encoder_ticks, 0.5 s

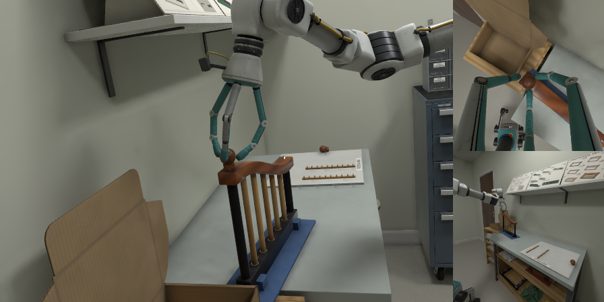R joints 74 30 -52 74 57 -95 150, 787 -257 335, 34 4 -94, -44 -88 -20, 38, tips 0 -27 200, 22 11 200, -20 14 197. Torso joints 461. Base. Camera 948 562 560, -18 -95 -25, -96 22 -14
2892,2386,1456,2885,2698,964,3754,38,0,-27,200,22,11,200,-20,14,197,461,0,0,2048

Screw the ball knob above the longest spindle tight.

2935,2418,1365,2892,2767,1009,3133,40,0,-27,200,23,13,199,-22,13,200,461,0,0,2048
